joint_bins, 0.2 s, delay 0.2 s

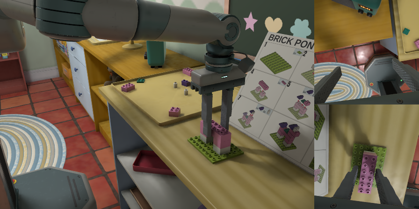R joints 80 76 -92 80 -90 78 -85, 541 -652 58, 0 1 -100, -100 0 0, 43. L joints 107 42 -85 119 -71 98 -101, 491 182 316, 0 0 -100, 0 -100 0, 128. Torso joints 660. Base. Camera 133 -1222 442, 36 84 -41, 91 -41 -5

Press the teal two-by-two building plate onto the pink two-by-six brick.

134 130 131 134 127 137 132 86 128 128 128 128 128 128 128 255 128 128 128 128
